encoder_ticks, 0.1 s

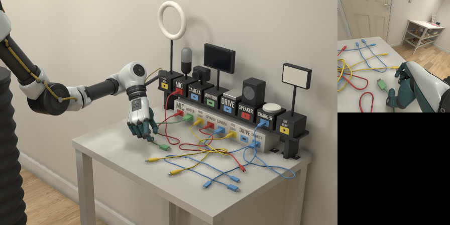R joints 23 11 66 -28 -111 152, 407 -456 37, 17 -37 -91, -91 -42 0, 21, tips 17 22 107, 17 72 108, 6 43 74, -10 40 66, -21 39 60. Torso joints 422. Base. Camera -818 -1370 809, 75 52 -41, 58 -82 1
2311,2178,2795,1730,790,3773,21,17,22,107,17,72,108,6,43,74,-10,40,66,-21,39,60,422,0,0,2048

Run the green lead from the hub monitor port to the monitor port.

2375,2187,2682,1763,804,3841,21,17,21,107,17,72,108,6,43,74,-10,40,66,-21,39,60,422,0,0,2048
